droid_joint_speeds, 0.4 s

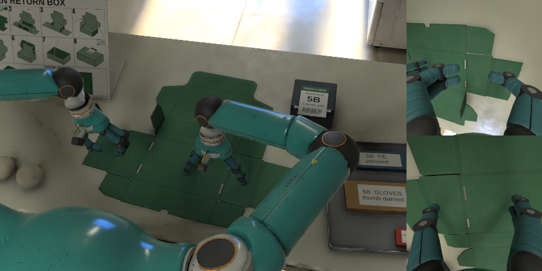R joints 104 54 -79 104 85 -80 -13, 494 -108 37, 1 0 -100, 7 100 0, 126, tips 0 -75 146, 12 75 147, -12 74 146. L joints 106 76 -81 115 100 -67 -33, 467 162 93, -1 -25 -97, 7 97 -25, 46, tips 0 32 130, 12 -31 131, -12 -31 131. Torso joints 380. Base. Camera -245 -333 1061, 63 21 -75, 25 -97 -6

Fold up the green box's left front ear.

[-0.10, 0.06, -0.07, 0.58, -0.19, 0.02, 0.52, 0.00, 0.000, 0.000, 0.000, 0.000, -0.003, 0.000, 0.000, 0.000, 0.000, -0.22, 0.03, -0.23, 0.14, -0.29, 0.34, 0.05, 0.63, 0.000, 0.000, 0.000, 0.000, 0.000, 0.000, 0.000, 0.000, 0.000, -0.001, 0.000, 0.000, 0.000]
